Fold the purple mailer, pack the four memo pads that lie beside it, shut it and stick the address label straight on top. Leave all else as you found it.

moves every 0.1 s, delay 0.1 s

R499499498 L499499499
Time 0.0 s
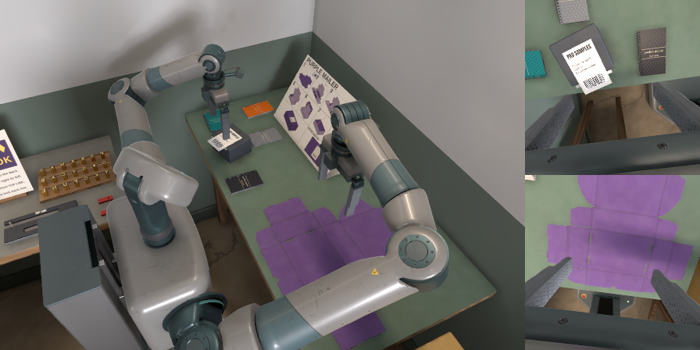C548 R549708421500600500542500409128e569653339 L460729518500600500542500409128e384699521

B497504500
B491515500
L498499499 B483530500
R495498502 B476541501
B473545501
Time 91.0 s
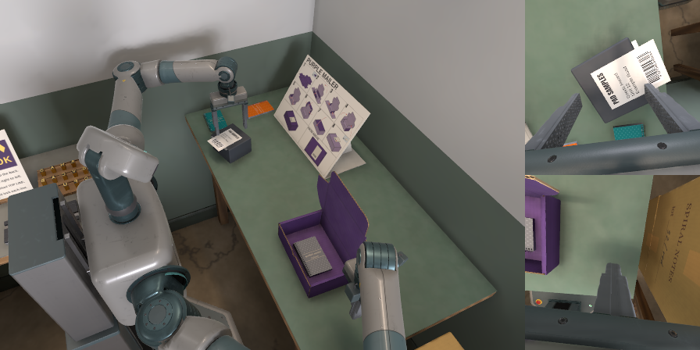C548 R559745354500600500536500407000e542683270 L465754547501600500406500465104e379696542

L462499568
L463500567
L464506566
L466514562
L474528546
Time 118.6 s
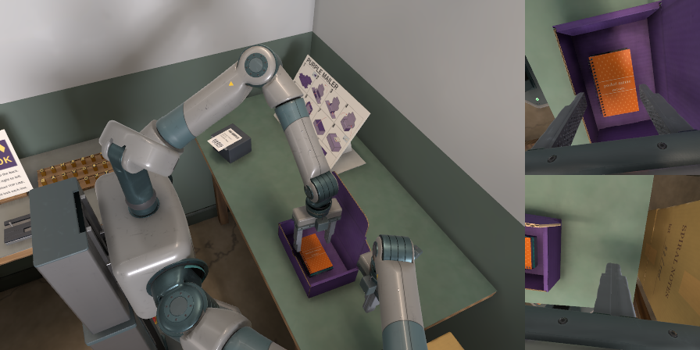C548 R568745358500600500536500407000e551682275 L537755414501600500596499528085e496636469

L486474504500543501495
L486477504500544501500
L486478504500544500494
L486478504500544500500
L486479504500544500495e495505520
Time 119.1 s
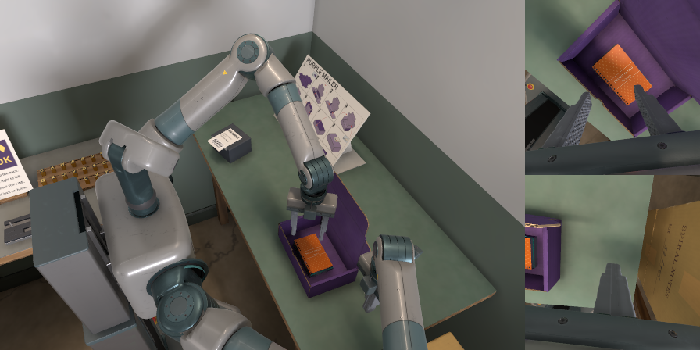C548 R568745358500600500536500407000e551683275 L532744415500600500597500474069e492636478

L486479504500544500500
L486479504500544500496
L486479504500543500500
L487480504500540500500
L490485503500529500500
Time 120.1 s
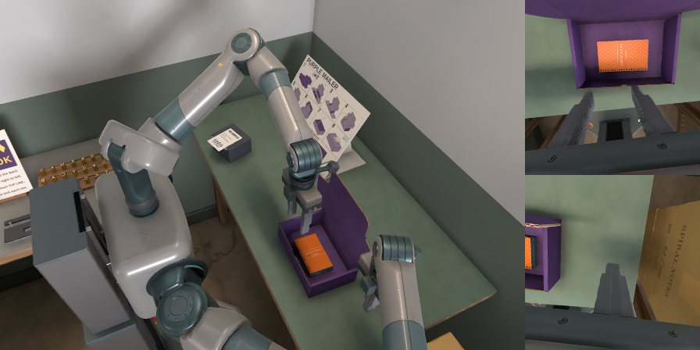C548 R568745358500600500536500407000e551682275 L525733417500600500545500411060e489639489

B497499500
B488496500
B474491500
B460487501
B449483501
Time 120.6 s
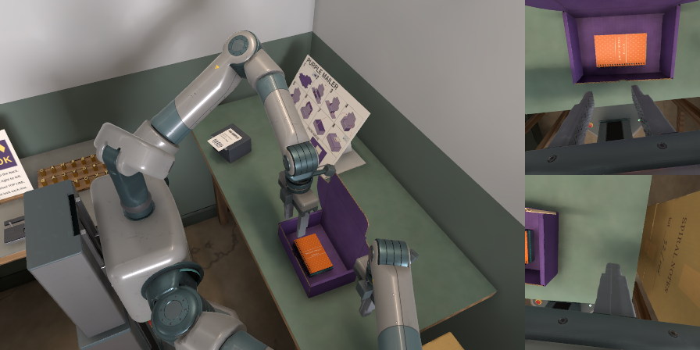C548 R564745354499600499536500407000e548682272 L521733413500600499545500411060e485639486

B443481500
B440479500
B440480501
B444481501
B452484500
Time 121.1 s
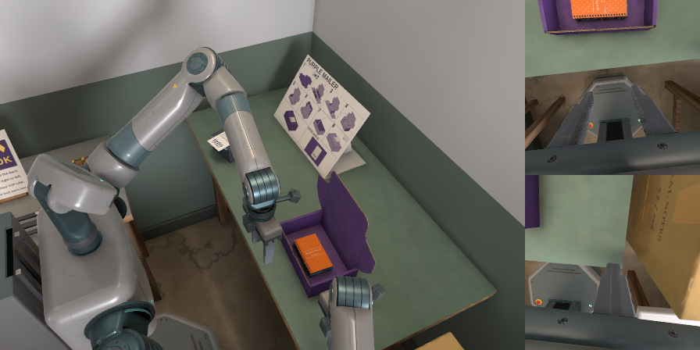C548 R540745332500600500537500407000e526682251 L497733391500600500545500411060e463639465

B462487500
B475492500
B489496500
hold
hold
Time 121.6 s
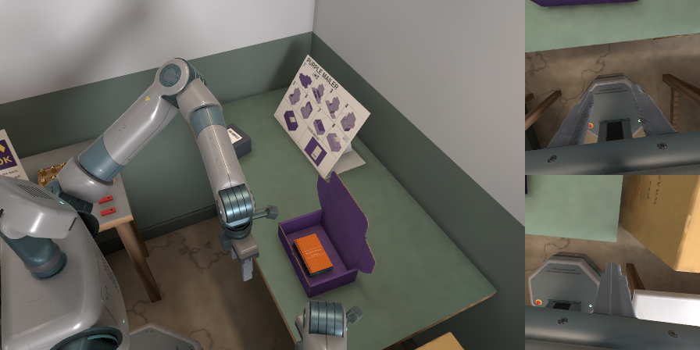C548 R529745322500600500537500407000e513682240 L486733380501600500545500411060e450639453

hold
hold
hold
hold
hold
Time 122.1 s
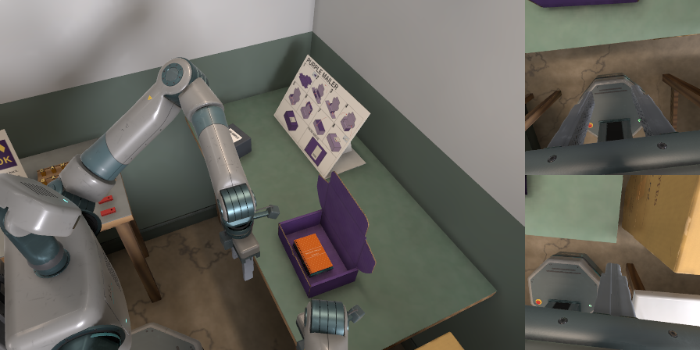C548 R530745322500600500537500407000e513682239 L487733380500600500545500411060e450639453

hold
hold
hold
R509490517501512502510 L514489507500511495493
R521481535502524504512 L531478513500522489485
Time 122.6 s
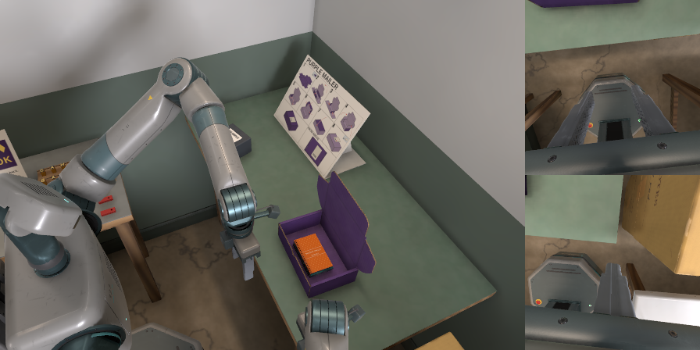C548 R530745322500600500537500407000e513682239 L487733381500600500545500411060e450639453

R531474551503534506500 L547468520500532484500
R535471557503539507507 L554463524501538482492e489507524
R536470558504540507500 L558460524501540481500e488509526
R536469558504541507506 L558458523502541480492e489512527
R536469558504541507500 L558458522501541479500e490517528
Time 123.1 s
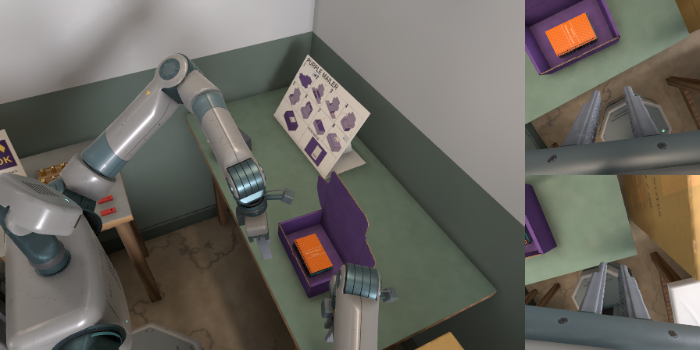C548 R542736341492600505492505400025e521678255 L505721388519598496503495400029e446641461

R536469559504541507506e514482556 L558458523501542479492e492522529
R537469559504540507500 L559460524501542479500e495527528
R537469559504540507506 L559463524501542479492e499532526
R538469559504540506500 L559469524501542479500e503537523
R538469559504541506507 L560475525501542479494e508542519
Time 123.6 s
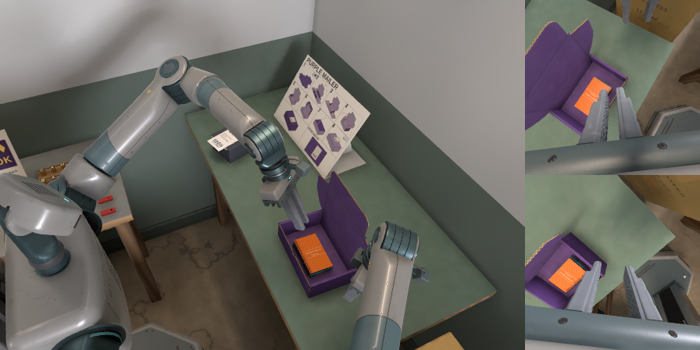C548 R557723366487598516437504422037e526670280 L530704398539589478444504417013e444651473

R538470559504541506500 L561482526501541478500e513547514
R537475558504540506500 L562489527501541479495e519550506
R528493550503532505500 L564494527500537480500e527548494
R518511540502522503500 L566498525500532483500e533542480
R508518524501512501500 L564500520500522487500
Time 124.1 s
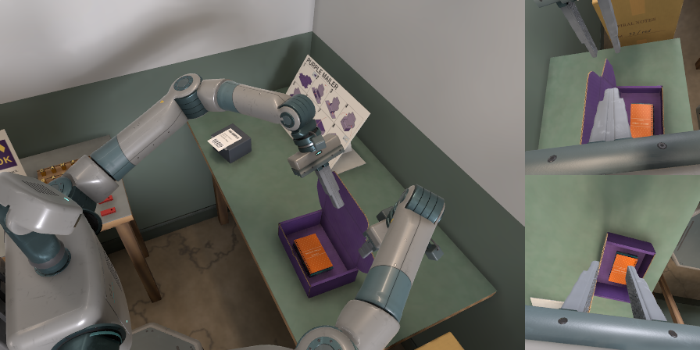C548 R569716385488596525410500457044e527666299 L552700408544580458415521452000e448665475

R503514512501506500500 L558502513500513492500
L540502506
R499500500 L522501502
hold
hold
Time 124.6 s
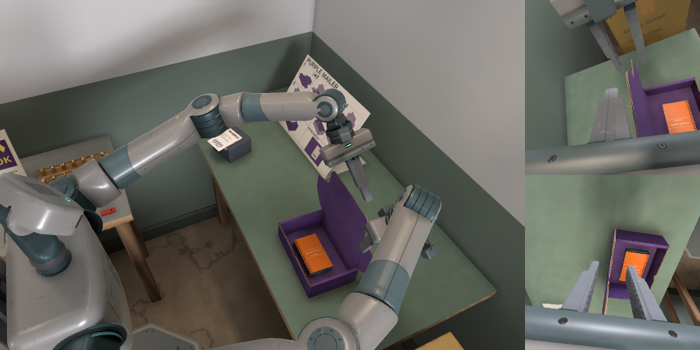C548 R571720390489596527407500464044e527669304 L570701412543576451410529466000e461673464

hold
hold
hold
hold
L498498499
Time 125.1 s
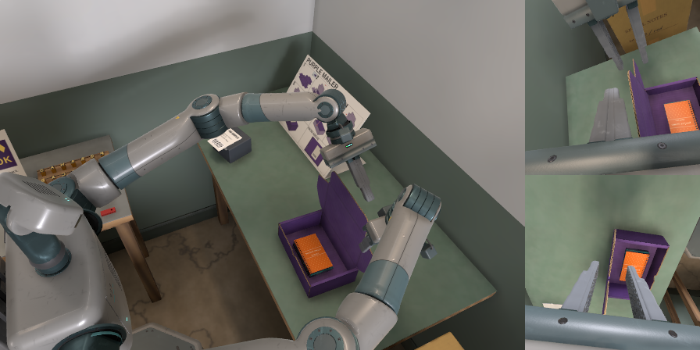C548 R571720390489596527407500464044e527669304 L570701412544576452411529466000e461673464

L498498499
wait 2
R498511503
R496523507
R495538511
R494545513
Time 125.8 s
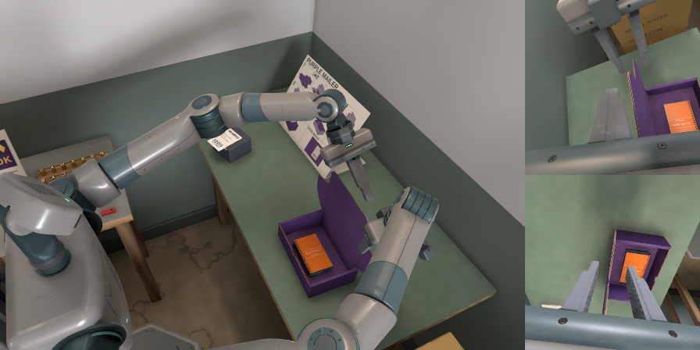C548 R571724391490596527407500464044e527670304 L570701412544576452411529466000e461673464

R494546513
R495542511
R496529508
R497516504500500500460 L498501498
R498505502500500499460 L498513488
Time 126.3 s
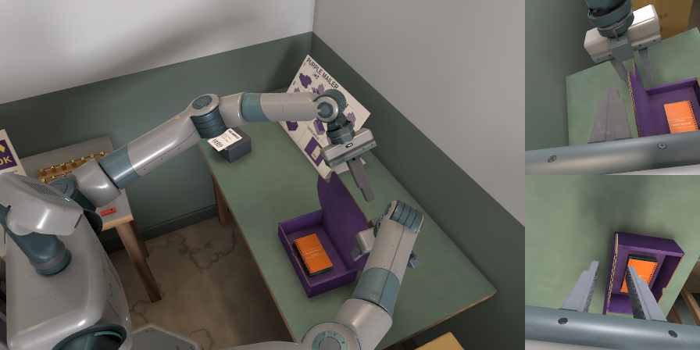C548 R569740395489596527407500464039e529678305 L570701412544576452411529466000e461673463

R498501500500500500477 L496525478
L482528474500500501500
R498500500500500500500 L468523475499500502500e489510520
L460520481498500506500e488506520
L460522485496501510500
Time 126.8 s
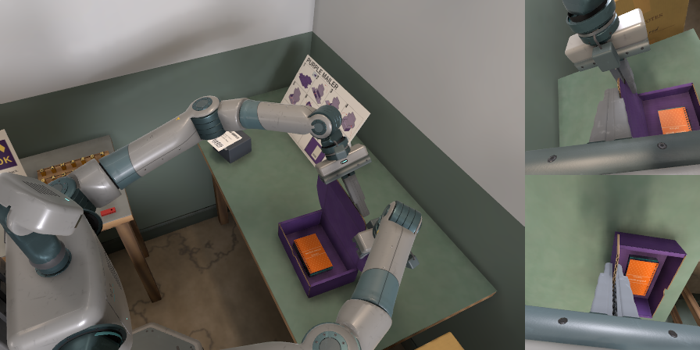C548 R569740396490596527407500464002e529679305 L566708405543576452411529465000e460677466

R499500500 L465530487495501513500
L472535489495501515500
L479537492495501515500
L484535494495501514500
L492534497496501513500
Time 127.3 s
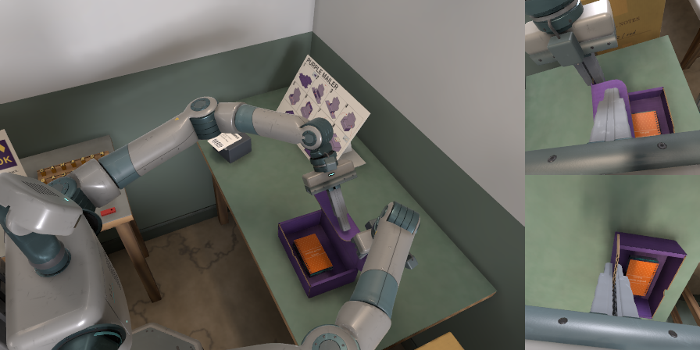C548 R569740396491596528407501464002e529679304 L555719401531579447408513464000e457681471

L496531499497500511500e513518487
L486519497498500508500e502509499
L471505497500500506500e490499512
L462493513502500504500e481491523
R498500500500500500528 L461488535505500503500e474487529
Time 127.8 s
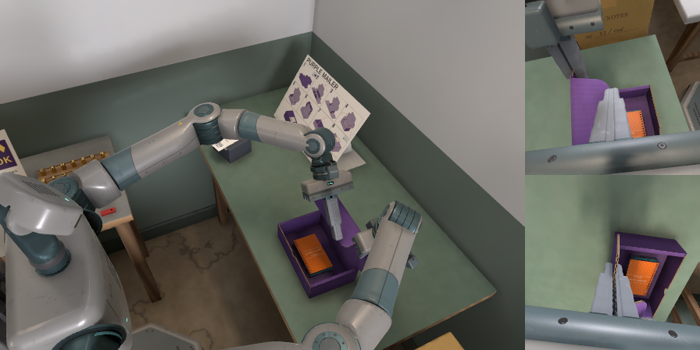C548 R569740396490596527407500464002e529679305 L550727399522580444407501464000e458686471

L465488554508500503500e474486528
R499498498500500500517 L470487565509500503500e474486526
R503493487 L471488569509501504500e475487523
R508487474500500500508 L473488570509501504500e475487521
R512481463 L473488570509501504500e476487519
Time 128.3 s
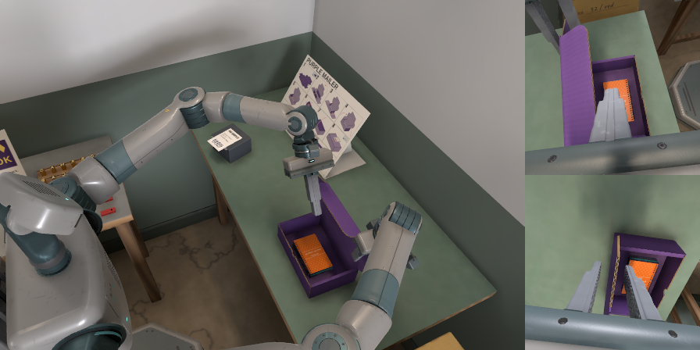C548 R569740394490596527407500464045e529679305 L537723420519586452407501464000e447680482

R513480461 L475489569510500504513
R510484470 L485491570510500504500
L499494569511500504535
L518497566511500504500
L533502559511500504510e536492464
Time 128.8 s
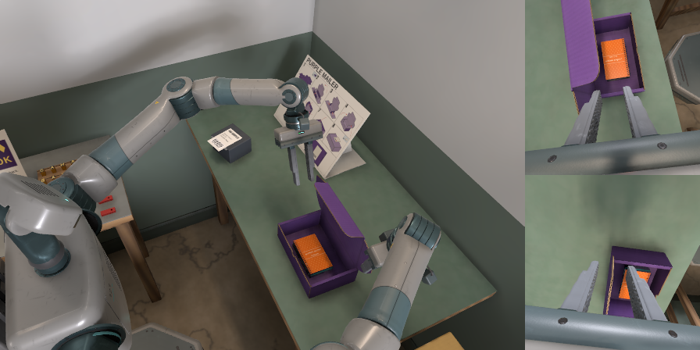C548 R574734383490596527407500464045e529677296 L531719447514592463407500464035e439676488

L536510545509500504500e540498459
L532517530507500502500e537502463
L520515516505500501500e526506474
hold
L503504503
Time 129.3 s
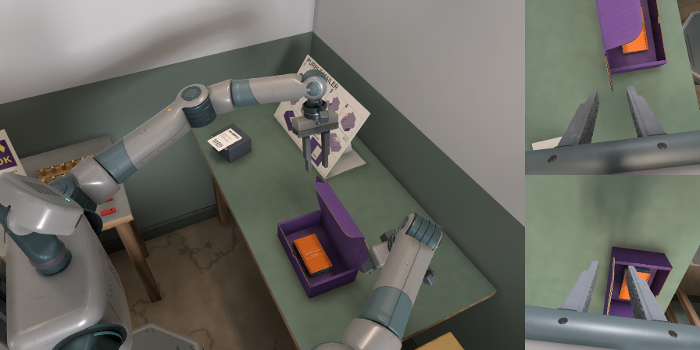C548 R574735383490596527407500464045e529677296 L542724462510595471407499464045e450675477

hold
hold
hold
hold
R499499500 L499509496
R499499501500499500500 L499519494500499500500
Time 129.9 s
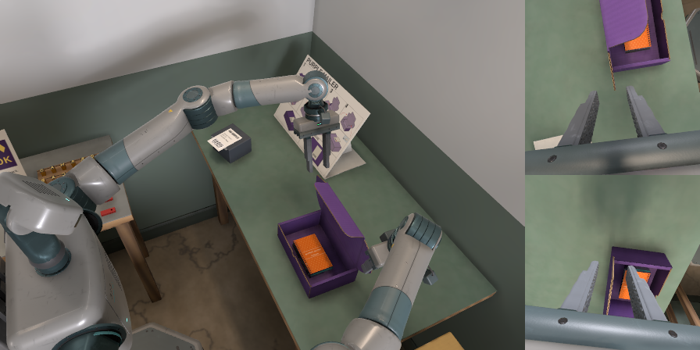C548 R574734383490596527407500464045e529677296 L543724462510596473407500464045e451675476

L499528492
R499499501500499500460 L500529491
R499499500500500500460 L499522493500499500500
R499499500500500500470
hold
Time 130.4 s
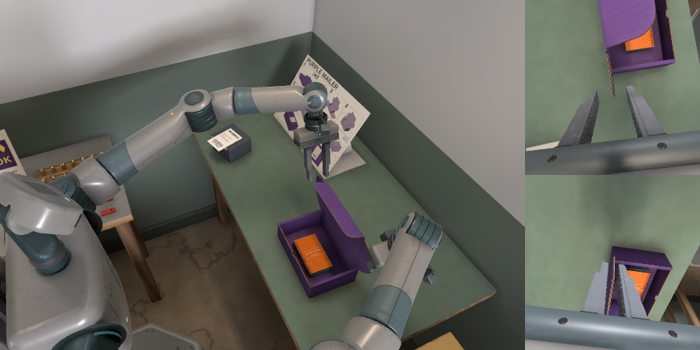C548 R574735383489596527407500463002e529677297 L543733460510596473407500464045e451680478

hold
hold
L499500500500500500460
L499499500500500500460
L499499499500500500460
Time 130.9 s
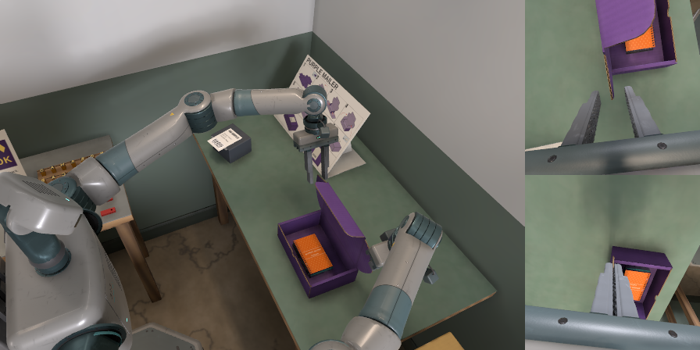C548 R574735383489596527407500463002e529677297 L543734460511596473407500463009e451681478

hold
R498499499500501499500 L498499499500499499500
R494499498501507498500 L494499497501493498500e491498509
R488499496502515497500 L489499495501485497500e478496520
R482500495503525495500 L483500492501475495500e468494530
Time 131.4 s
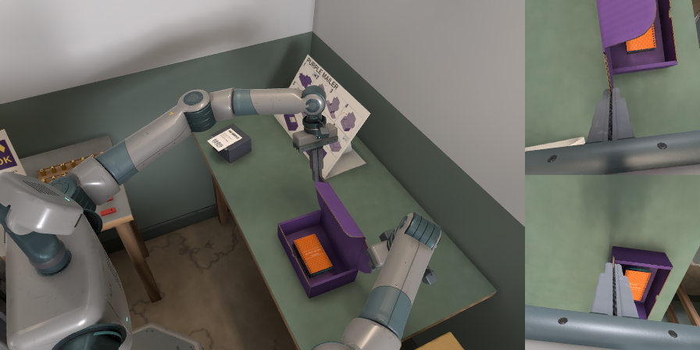C548 R573735383491596527406501466002e529677296 L543734459512596474408501460002e450681479

R477500495504531494500 L479501489501469493500e462492533
R474501496505536494500 L477502486500464492500e460494532
R472502498506538494500 L477503483499462491500e464491526
R471503500507540494500 L478504481498460491500
R471504502508541494500e492481485 L480504479497460491500
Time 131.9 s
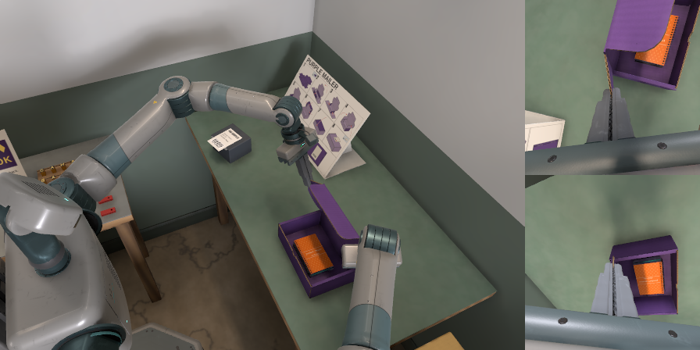C548 R565735381512594533401510508002e527672280 L536735455532594485434510426002e435677491

R472505504509541495500 L481505478496459490500
R473506506511542495500 L483506476495459490500
R474507509512542495500 L485508475494458489500
R475508511513543495500 L488508475493458489500
R477508513514542496500 L491508475492458488500
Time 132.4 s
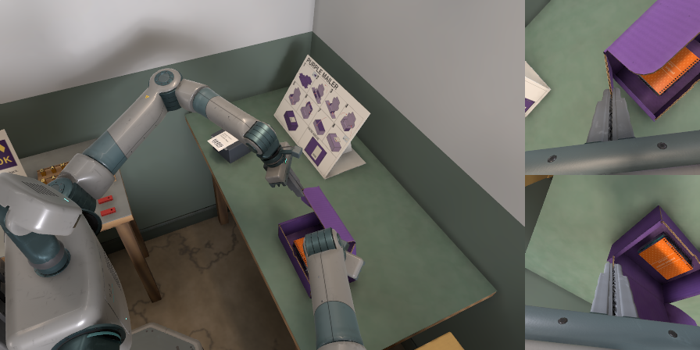C548 R555738383537587531422512561002e525666277 L530738447549587504485512402002e428673495

R479508515514542496500e506499543 L494508475491459488500
R483507516515540496500 L497507476491460487500
R485507515515537495500 L498508478491464487500
R486511509514526490500 L495512483495475483500e523514485
R485517502513515483500 L491517487501486479500
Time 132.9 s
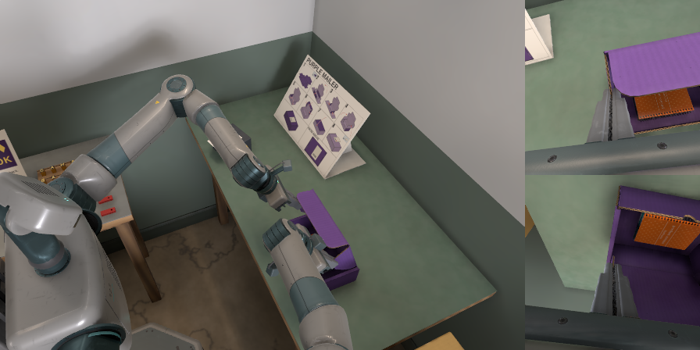C548 R547741389559578522467498594002e527667295 L528741437557578525541499409002e439676488

R485523496511505476500 L487523492507495474500
R485526494510500472500e508537526 L485527494510500472500
R488528494510499470500e508544531 L486529496512502471500
R489528496509498471500e507549533 L488529497512502472500
R492521497507499479500e504540527 L490522497508501480500
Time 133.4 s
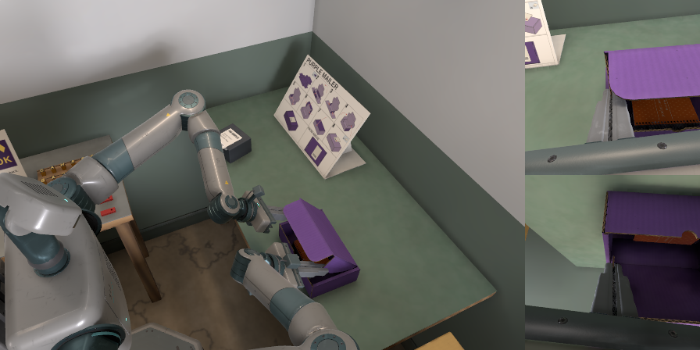C548 R543750388580553529469495595002e529677301 L524750435578553534543495410002e442687488

Re502527516 L493513497504501488516
hold
hold
hold
L497498500
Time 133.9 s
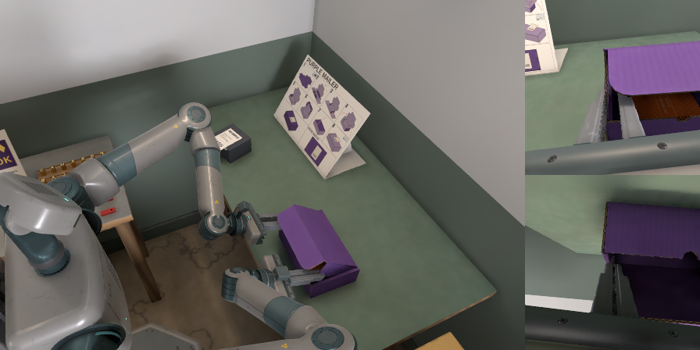C548 R542755387586540532467495594002e530687308 L522754434585539536541494409018e444698486

L486493495
Re500502500 L473487492501502502500e497492503
L465483498503511509500e474473520
L464482509506521518500e445449539
L466482517507529525500e422432546
